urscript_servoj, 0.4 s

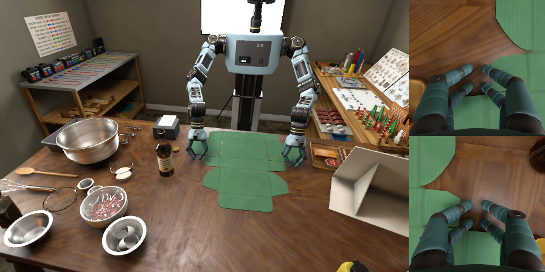R joints 58 16 -50 44 44 -64 102, 686 -207 912, 37 5 -93, 12 -99 -1, 14, tips 19 -15 131, 19 15 131, -19 14 130, -19 -15 131. L joints 48 20 -38 60 32 -73 112, 656 228 912, 37 0 -93, 2 -100 1, 14, tips 18 15 131, 19 -15 131, -19 -15 131, -19 14 131. Torso joints 793. Base. Camera 1476 -8 1581, -81 -17 -56, -20 98 -1
servoj([1.0144, 0.2817, -0.8665, 0.7630, 0.7661, -1.1244, 1.7786]) # right
rq_move(224) # right
set_thumb([0.019, -0.015, 0.131]) # right
set_index([0.019, 0.015, 0.131]) # right
set_middle([-0.019, 0.014, 0.130]) # right
set_ring([-0.019, -0.015, 0.131]) # right
servoj([0.8314, 0.3473, -0.6714, 1.0504, 0.5591, -1.2727, 1.9566]) # left
rq_move(224) # left
set_thumb([0.018, 0.015, 0.131]) # left
set_index([0.019, -0.015, 0.131]) # left
set_middle([-0.019, -0.015, 0.131]) # left
set_ring([-0.019, 0.014, 0.131]) # left
set_torso([0.793])
set_base([0.000, 0.000, 0.0000])

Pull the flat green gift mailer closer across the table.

servoj([0.8936, 0.4579, -0.9039, 1.1277, 0.7645, -1.2055, 1.9474]) # right
set_thumb([0.019, -0.015, 0.132]) # right
set_index([0.019, 0.015, 0.132]) # right
set_middle([-0.019, 0.017, 0.132]) # right
servoj([0.7251, 0.4469, -0.6772, 1.2840, 0.5780, -1.3310, 2.0215]) # left
rq_move(225) # left
set_thumb([0.018, 0.015, 0.132]) # left
set_middle([-0.019, -0.017, 0.132]) # left
set_ring([-0.019, 0.015, 0.132]) # left
set_torso([0.792])
set_base([0.000, 0.000, 0.0003])
